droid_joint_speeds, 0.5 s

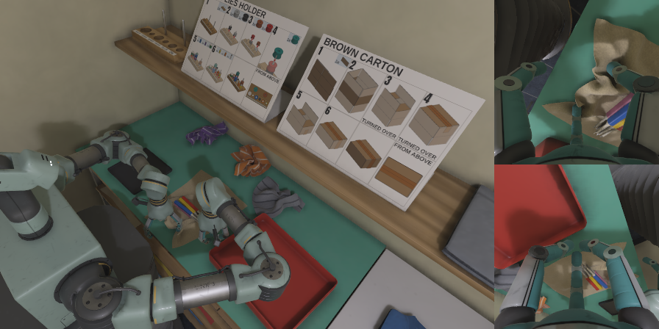R joints 86 36 -85 121 -130 115 109, 415 -135 100, 0 0 -100, -46 89 0, 10, tips 0 -13 147, 11 7 147, -11 7 147. L joints 70 26 -84 126 -146 120 121, 346 69 16, -3 0 -100, 45 89 -2, 99, tips 0 58 147, 50 -29 147, -49 -28 146. Torso joints 294. Base. Camera 47 -579 1043, 53 46 -71, 70 -71 6

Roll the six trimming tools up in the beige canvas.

[0.00, 0.00, 0.00, 0.00, 0.00, 0.00, 0.00, 0.93, 0.000, 0.000, 0.000, 0.000, 0.000, 0.000, 0.000, 0.000, 0.000, 0.00, 0.01, 0.00, -0.04, 0.01, -0.01, -0.03, 0.29, 0.000, 0.000, 0.000, 0.000, 0.000, 0.000, -0.004, -0.003, 0.000, 0.000, 0.000, 0.000, 0.000]
